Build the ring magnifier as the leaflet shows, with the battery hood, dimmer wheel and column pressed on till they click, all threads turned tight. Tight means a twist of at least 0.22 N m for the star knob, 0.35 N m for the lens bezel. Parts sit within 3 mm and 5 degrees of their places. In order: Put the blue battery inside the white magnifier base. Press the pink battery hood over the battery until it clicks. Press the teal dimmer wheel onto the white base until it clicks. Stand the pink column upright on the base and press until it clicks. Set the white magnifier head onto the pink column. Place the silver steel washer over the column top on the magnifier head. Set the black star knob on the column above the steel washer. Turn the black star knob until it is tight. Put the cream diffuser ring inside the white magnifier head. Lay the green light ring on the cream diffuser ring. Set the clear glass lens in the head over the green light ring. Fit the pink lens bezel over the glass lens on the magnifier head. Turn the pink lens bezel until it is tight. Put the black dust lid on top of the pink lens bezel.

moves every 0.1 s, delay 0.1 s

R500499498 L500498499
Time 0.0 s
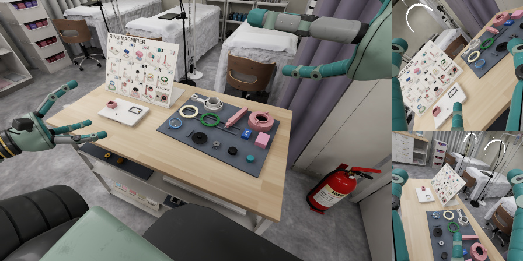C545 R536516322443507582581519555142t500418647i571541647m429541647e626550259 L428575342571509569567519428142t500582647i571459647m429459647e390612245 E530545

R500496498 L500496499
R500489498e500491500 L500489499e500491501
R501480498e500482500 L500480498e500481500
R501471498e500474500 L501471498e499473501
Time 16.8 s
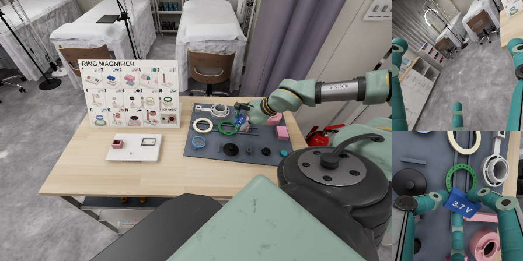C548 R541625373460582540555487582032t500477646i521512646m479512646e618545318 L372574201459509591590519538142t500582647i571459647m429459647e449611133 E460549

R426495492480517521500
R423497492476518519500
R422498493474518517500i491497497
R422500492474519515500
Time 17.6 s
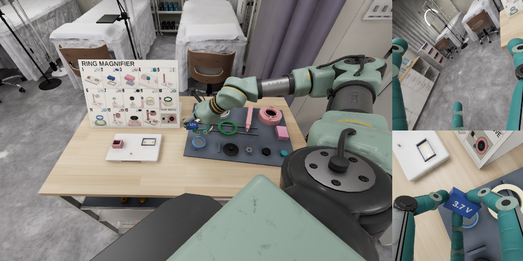C548 R490625368446582517580544541031t500477646i520512646m479512646e585558349 L372574201459510591590519538142t500582647i571459647m429459647e449611132 E460549

R436505496480516477500
R438507496484515473500
R438510496488514471500
R440513496492514472500m509497497
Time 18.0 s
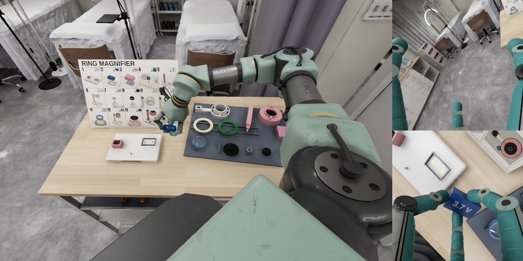C548 R467629367476597503596524514031t500477646i520512646m479512646e550558361 L372574201459510591590519538142t500582647i571459647m429459647e450611132 E460549

R445517496495513477500
R455520497498511483500
R470522498500507490500
R484522499
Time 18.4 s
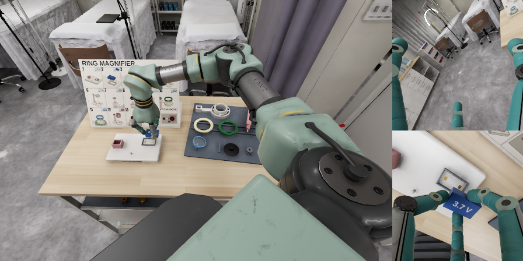C548 R451635366499600499600501500032t500477646i521512646m479512646e520559359 L372574201459510591590519538142t500582647i571459647m429459647e451611132 E460549

R495516500501502499500
hold
hold
hold
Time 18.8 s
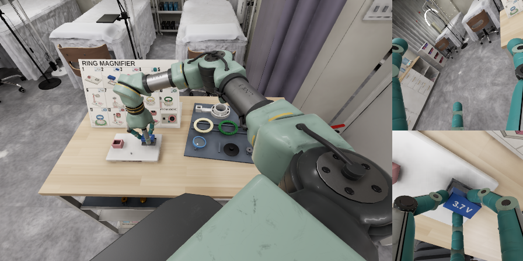C548 R449640366500600500600500498032t500477646i521512646m479512646e517561358 L372574201459510591590519538142t500582647i571459647m429459647e450611132 E460549

hold
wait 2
R503499500
hold
hold
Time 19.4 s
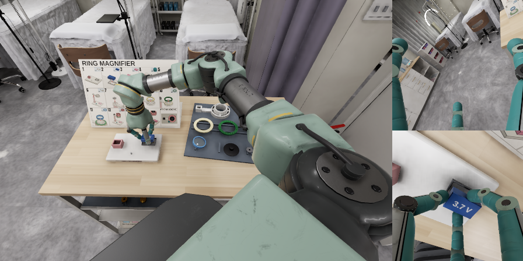C548 R449640366500600500600500498032t500477646i521512646m479512646e517561358 L372574201459509591590519538142t500582647i571459647m429459647e450611132 E460549

hold
hold
R501499500499499500500
R500500500499498500500
R499501500499498501500
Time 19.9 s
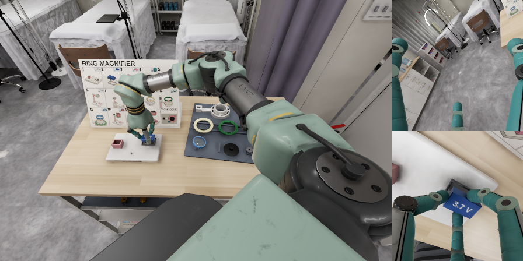C548 R449640366500600500600500499032t500477646i521512646m479512646e517561358 L372574201459509591590519538142t500582647i571459647m429459647e450611132 E460549

R499502500499498501500
R500503500
R501504499
R502505499
